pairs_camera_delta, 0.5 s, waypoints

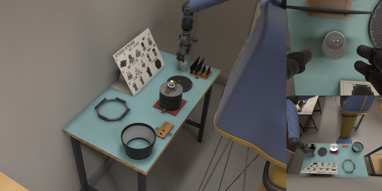R 289 -279 2179, 0 76 65, -52 55 -65, 76, tips 0 -50 176, 15 48 178, -15 48 178. Base. Camera 2070, 0 -76 -65

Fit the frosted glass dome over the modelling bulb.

position x=+4 y=+41 z=+32 rotation rx=+0.1 ry=+0.1 rz=+0.0 grip=+1 thumb thumb_x=+0 thumb_y=+0 thumb_z=+0 index index_x=+0 index_y=+0 index_z=+0 middle middle_x=+0 middle_y=+0 middle_z=+0 | base forward=+0 left=+0 turn_left=+0.0
